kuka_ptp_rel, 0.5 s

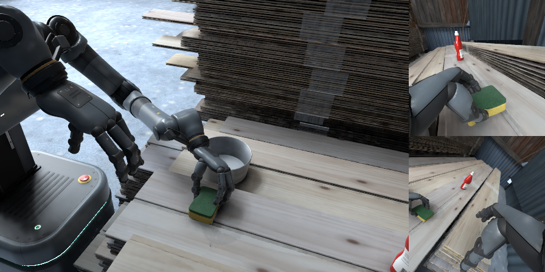R joints 55 66 -19 120 66 -102 50, 561 -229 751, 0 0 -100, 100 0 0, 96, tips 17 -13 122, 29 106 124, 6 107 125, -18 107 121. L joints 29 24 -33 93 34 -44 45, 669 11 458, 11 -60 -80, -97 10 -20, 47, tips 17 -11 124, 26 -72 125, 6 -76 125, -15 -73 122. Torso joints 203. Camera 867 -576 1103, -28 76 -58, 94 35 1

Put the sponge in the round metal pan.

R: PTP_REL {A1 0.01, A2 0.01, A3 0.04, A4 0.07, A5 0.02, A6 -0.03, A7 0.04}
L: PTP_REL {A1 0.23, A2 0.59, A3 0.54, A4 1.37, A5 0.37, A6 -1.30, A7 0.37}
L: GRIP(31.4)
